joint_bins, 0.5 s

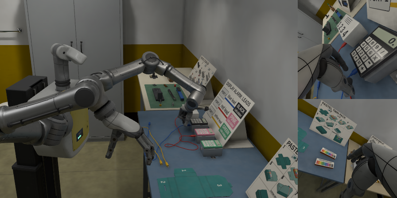R joints 70 120 -47 109 -69 71 -164, 442 -448 378, 0 0 -100, 100 0 0, 104, tips 9 -10 133, 25 112 135, 6 113 135, -11 113 131. L joints 91 68 -116 73 -91 90 -60, 576 515 36, -20 -5 -98, 26 -97 0, 9, tips 17 -33 122, 18 -69 123, 7 -47 79, -11 -43 71. Torso joints 678. Base. Camera 619 -1275 886, -13 92 -36, 99 15 1

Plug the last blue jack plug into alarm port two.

128 128 128 128 128 129 128 255 128 128 128 128 128 128 128 128 128 128 128 128 148 146 123 127 154 163 151 24 128 128 128 128 128 128 128 128 129 128 128 128 128 128 128 128
